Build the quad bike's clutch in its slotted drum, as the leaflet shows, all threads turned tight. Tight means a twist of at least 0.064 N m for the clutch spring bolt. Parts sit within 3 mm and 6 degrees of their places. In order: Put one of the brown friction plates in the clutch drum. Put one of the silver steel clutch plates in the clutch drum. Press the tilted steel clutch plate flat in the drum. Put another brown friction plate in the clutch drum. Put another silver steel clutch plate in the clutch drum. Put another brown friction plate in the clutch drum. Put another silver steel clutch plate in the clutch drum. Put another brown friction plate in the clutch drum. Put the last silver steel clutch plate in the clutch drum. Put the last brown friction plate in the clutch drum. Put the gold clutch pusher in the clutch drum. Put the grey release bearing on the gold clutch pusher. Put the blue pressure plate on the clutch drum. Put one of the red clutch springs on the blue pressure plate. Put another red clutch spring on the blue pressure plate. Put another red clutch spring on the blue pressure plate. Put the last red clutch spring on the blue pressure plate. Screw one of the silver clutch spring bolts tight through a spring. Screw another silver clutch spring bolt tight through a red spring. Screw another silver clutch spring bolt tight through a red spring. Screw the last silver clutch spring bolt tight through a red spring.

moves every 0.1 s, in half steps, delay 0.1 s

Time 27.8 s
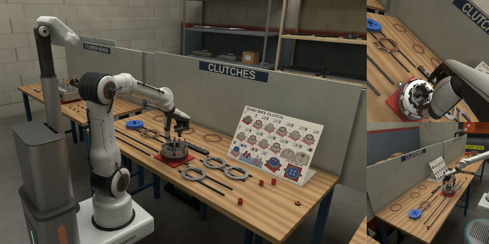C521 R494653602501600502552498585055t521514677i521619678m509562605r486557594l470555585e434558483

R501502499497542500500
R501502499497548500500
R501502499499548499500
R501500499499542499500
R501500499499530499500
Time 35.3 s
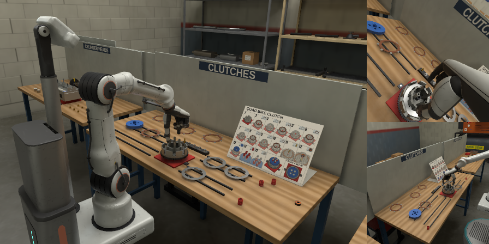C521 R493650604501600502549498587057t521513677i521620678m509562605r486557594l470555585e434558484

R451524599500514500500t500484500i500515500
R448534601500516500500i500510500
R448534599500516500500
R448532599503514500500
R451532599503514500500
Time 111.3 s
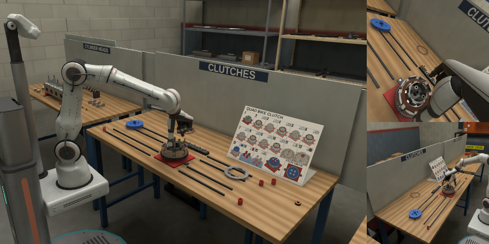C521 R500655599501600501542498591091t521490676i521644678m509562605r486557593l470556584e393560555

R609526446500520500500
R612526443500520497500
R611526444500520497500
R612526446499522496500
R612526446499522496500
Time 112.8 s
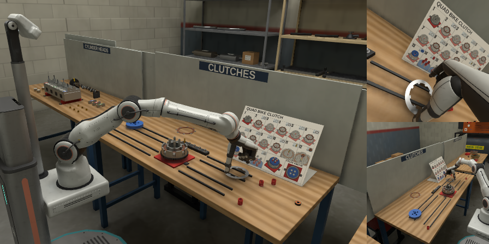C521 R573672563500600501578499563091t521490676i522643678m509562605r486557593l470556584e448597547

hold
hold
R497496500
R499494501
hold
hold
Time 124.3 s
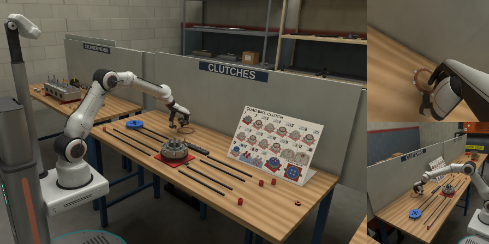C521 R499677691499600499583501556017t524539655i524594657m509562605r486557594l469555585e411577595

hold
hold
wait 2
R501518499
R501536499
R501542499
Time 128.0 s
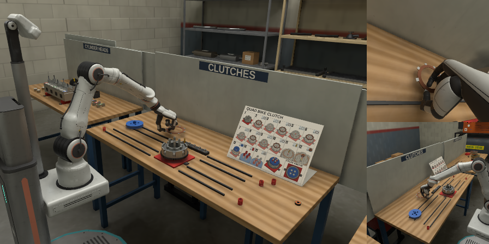C521 R481678677500600501594499535006t525547655i526584657m509564589r486560580l469559572e397567584

R411488427496530501500
R425496439496526501500
R452516460497516503500
R477536483497508503500
R493540493
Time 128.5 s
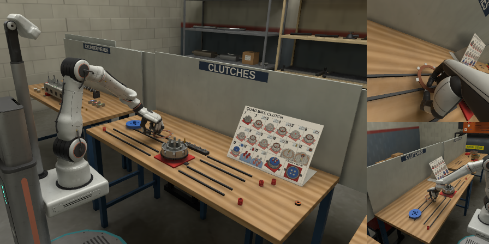C521 R460677660501600502599499510006t525547655i526584657m509564589r486560580l469559572e385561572

R497532497497500503500
R500514497
Rt501514494i502487494
Rt500505498i500496498
Rt500499500i500501500
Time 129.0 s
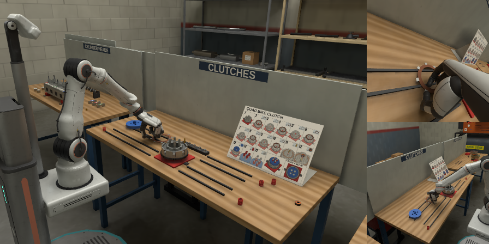C521 R459683659500600500600500509006t525547655i527584657m509564589r486560580l469559572e386561575

hold
Rt500498500i500503500
Rt500497500i499504501
Rt500494500i499508501m500499503r500499502l500499502
Rt500494500i498510501m500499508r500496504
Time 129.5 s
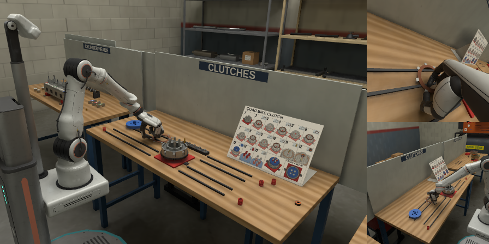C521 R459683659500600500600500509008t525545655i526586656m509564589r486560580l469559572e386562575

Ri498510500m500498512r500498508l501497507
Rt499498500i497508500m500498510r500499506l501499504
Rm500500508r500500504l502497505
Rm500501505r500500503l501498504
Ri499501501m500501503r500500503l501498504
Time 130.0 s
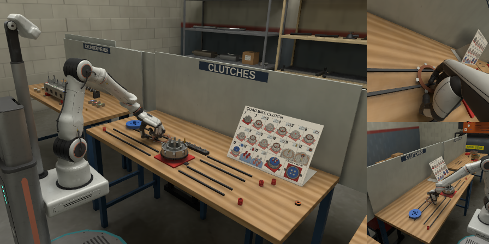C521 R459683659500600500600500509019t524539655i524597656m509561602r486558588l469556579e386562575

Ri499500501r500500503
Ri499499501m500500501r500500503l500500502
Ri499498501r500500503l500501502
hold
R499496499i499497501
R501474499500498500500i500497500
R504452499500490500500t500496500i499502500
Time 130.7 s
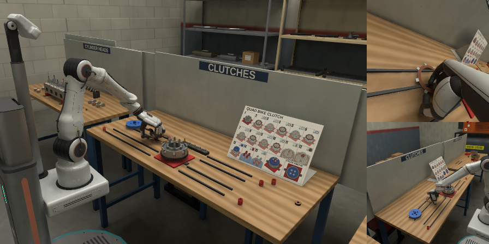C521 R459683659500600500600500509019t524539655i524596657m509562605r486557593l470555584e386561575

R514454500500466500500t498490505i498509504
R521474502501446501500t495487513i497514514
R523488503501446501500t497486519i498512519
R518492502503456500500t500485515i499516514
R516494502503462500500t502484508i501514506
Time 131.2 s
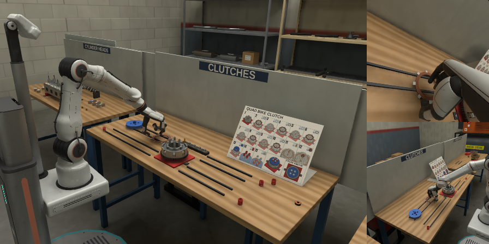C521 R463675660500600499591501541039t520525668i521609672m509562606r486557593l470555584e384560567

R514494500503464500500t501481503i501518502
R514494500503468500500t501482501i500518501
R514494500503472500500t501481500i500519500
R511496500501472501500t500487500
R511496500500472500500t499492500
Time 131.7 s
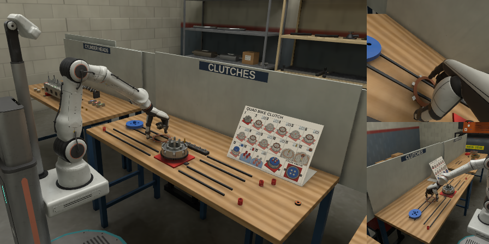C521 R466673661500600500575500566076t522500677i521635679m509562606r486557593l470555584e386560566

R511496500501472499500
R513496501503470500500
R513494501501470501500
R513494501501470501500
R513494501503468500500
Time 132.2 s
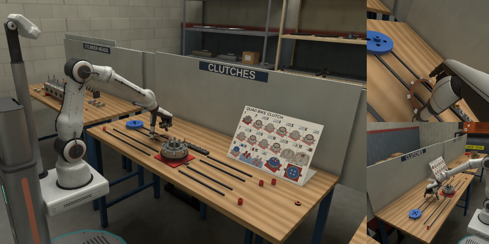C521 R470673661500600500552500586092t521490677i521643678m509562606r486557593l470555584e390561567

R511496500503468500500
R510496501501474501500
R506496500501486501500
hold
R500498497
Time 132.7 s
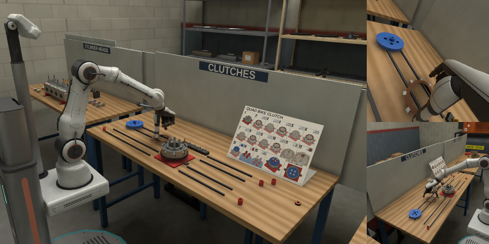C521 R473672662500600501530499596092t521490677i521643678m509562606r486557593l470555584e396562570

hold
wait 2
R499498496
hold
R497500497
hold
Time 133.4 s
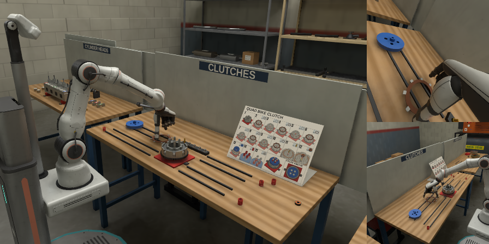C521 R473672662500600501530499595092t521490677i521643678m509562606r486557593l470555584e396562570

R499498499
Rt500499500i500501500
Rt500495498i500505498
hold
Rt500496499
hold
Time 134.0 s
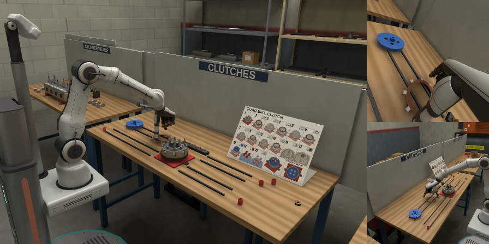C521 R473672662500600501530499595095t522486676i521643678m509562606r486557593l470555584e396562570

Ri500506498
hold
hold
hold
hold
hold
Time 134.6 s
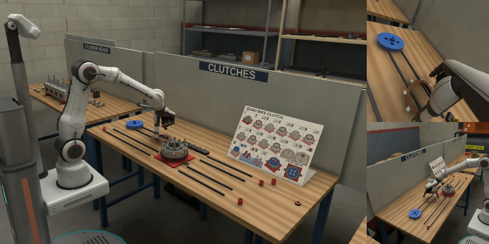C521 R473672662500600501530499595098t521484675i521645677m509562606r486557593l470555584e396562570

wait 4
R500518497t500505502i500498501
R499538496t500509503i500495502m500500498r500500498l501501499
R497544497t500504501i500499500m499500500r500500501l501500500
R499534499t500501500m500500501r500500501
R500516497m500500501l500500501
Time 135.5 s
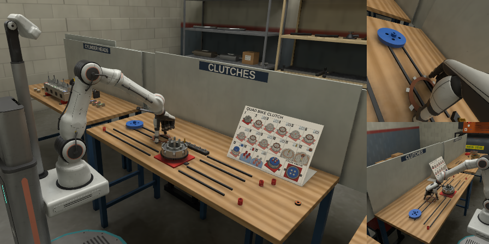C521 R473679662500600501530499596088t522491677i522639679m508562605r486557593l470556584e398563571

R500504497t500502500i500502499
Rt500505500i500500499
Ri500500499
Rt500505500i500501499
Rt500506500i500502498
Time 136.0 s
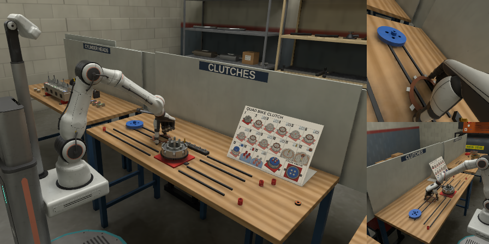C521 R473680662500600502530498595084t522493676i522635680m509562606r486557594l470556585e399563572

hold
Rt500507500
Rt500508500i500497499
Rt500508501i500494500
Rt500509501i500494500
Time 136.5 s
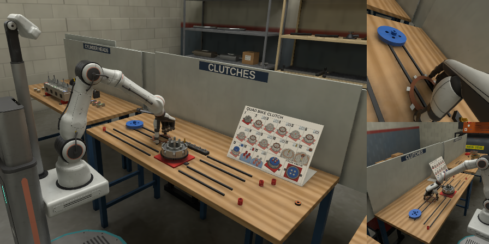C521 R473680661500600501530499595080t522498676i522637678m509562606r486557594l470556585e399563572

Rt500509501i500493501
Rt500507501i500496501m500500499r500500499
Rt500510501i500492501m500500496r500500496l500500497
Rt500511501i500491501m500499495l501500496
Rm500500495r500500496l501501496
Rm500500495r500500496l501501496
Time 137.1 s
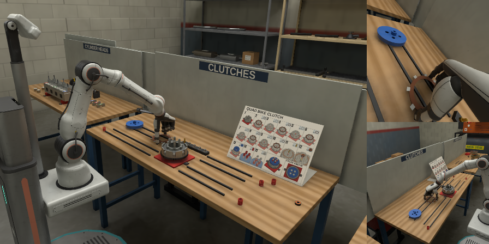C521 R473680661500600501530499595077t522499676i521633678m509562602r486557591l470556582e399563572

Rm500500496r500500496
Rm500500496r499500496l501501497
Rm500500496r499501496l500501497
R499498499m500500496r500501496l500501497
R499480499m500500496r500501496l500501497
